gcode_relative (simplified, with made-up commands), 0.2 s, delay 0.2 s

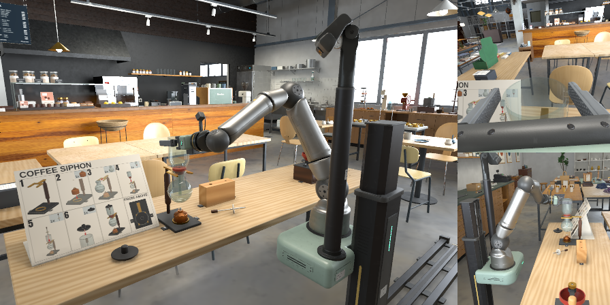R 452 422 331, 98 17 -12, 17 -98 -1, 104. Base. Camera -537 963 525, 76 -62 -21, -63 -78 1

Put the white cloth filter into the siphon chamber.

G91 G1 X-15.3 Y-2.0 Z10.8
